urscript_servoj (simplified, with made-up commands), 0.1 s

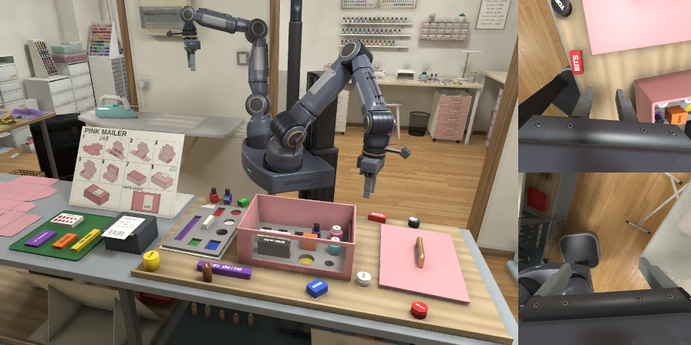R joints 26 -3 24 78 -19 103 -6, 343 -343 434, 0 0 -100, 0 -100 0, 110. L joints 9 -40 -81 110 -44 60 55, -96 525 143, 0 0 -100, 73 68 1, 36. Torso joints 564. Base. Camera 519 1418 655, -25 -88 -40, -96 27 0
right: servoj([0.4486, -0.0580, 0.4182, 1.3656, -0.3345, 1.8060, -0.1118])
right: rq_move(0)
left: servoj([0.1578, -0.6945, -1.4136, 1.9221, -0.7658, 1.0510, 0.9632])
left: rq_move(171)
set_torso([0.564])
set_base([0.000, 0.000, 0.0000])

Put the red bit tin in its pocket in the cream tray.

left: servoj([0.1546, -0.7560, -1.5380, 1.9408, -0.8375, 0.9791, 0.9570])
set_base([0.000, 0.000, 0.0001])
